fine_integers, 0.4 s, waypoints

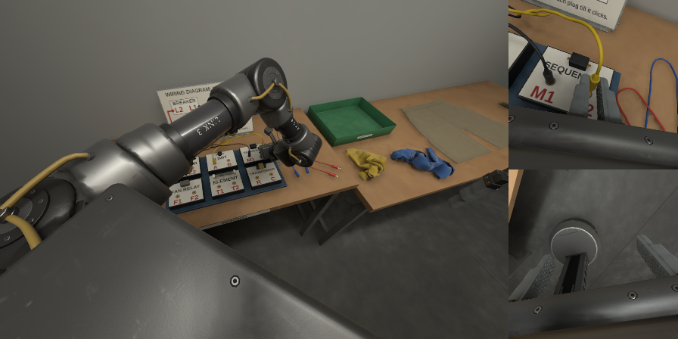R 436 -304 340, 0 0 -100, 0 -100 0, 110. L 622 255 93, 49 65 -58, 80 -61 0, 11. Base. Head 28 53. Camera 116 35 641, 54 29 -79, 47 -88 0
43644,-30371,33994,31414,-3,-9,11000,62247,25534,9297,-22245,-11022,-11396,1148,0,0,0,4893,9180

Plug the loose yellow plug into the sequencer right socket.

43682,-30322,33914,31418,-4,-8,11000,62153,25711,8697,-22203,-10978,-11425,19,1,0,-3,4870,9180
